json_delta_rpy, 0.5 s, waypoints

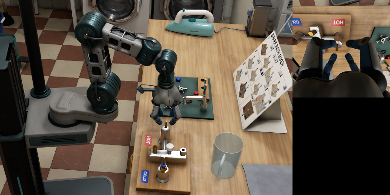R 454 -139 143, 6 -2 -100, 83 56 4, 46, tips 0 -33 157, 32 0 157, 0 32 157, -33 0 157. Base. Camera 187 -1316 1221, 12 77 -63, 99 -13 3

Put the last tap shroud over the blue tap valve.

{"arm": {"position": {"x": 39.7, "y": 197.1, "z": 15.3}, "rotation": {"roll": -1.1, "pitch": -17.6, "yaw": 13.6}, "grip": 0.30, "thumb": {"thumb_x": 0.0, "thumb_y": -0.8, "thumb_z": 0.0}, "index": {"index_x": 1.1, "index_y": 0.0, "index_z": -0.3}, "middle": {"middle_x": 0.0, "middle_y": 0.8, "middle_z": 0.0}, "ring": {"ring_x": -0.7, "ring_y": 0.0, "ring_z": 0.0}}}
